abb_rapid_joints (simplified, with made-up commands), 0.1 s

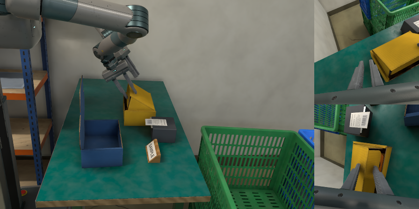R joints 83 -10 -124 102 -134 80 42, 518 121 145, 54 -3 -84, -84 6 -54, 41. L joints 65 68 -101 122 25 -44 60, 570 321 179, 59 -20 -78, -38 -92 -5, 18. Torso joints 899. Base. Camera 358 -1138 695, 21 88 -43, 98 -19 9
T_ROB_R: MoveAbsJ [82.5,-9.7,-124.4,101.8,-134.2,79.6,42.1], v10, fine, tool0;
T_ROB_R: g_MoveTo 40.8;
T_ROB_L: MoveAbsJ [64.9,67.6,-100.6,122.1,24.9,-43.6,59.6], v10, fine, tool0;
T_ROB_L: g_MoveTo 17.8;
Set_torso [898.9];
Set_base [0.0,0.0,0.0];

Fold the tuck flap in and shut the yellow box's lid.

T_ROB_R: MoveAbsJ [82.0,-10.0,-124.9,101.7,-135.4,80.6,42.6], v20, fine, tool0;
T_ROB_R: g_MoveTo 39.8;
T_ROB_L: MoveAbsJ [66.2,67.6,-101.2,121.6,27.7,-43.1,57.2], v60, fine, tool0;
Set_base [0.1,0.0,0.0];
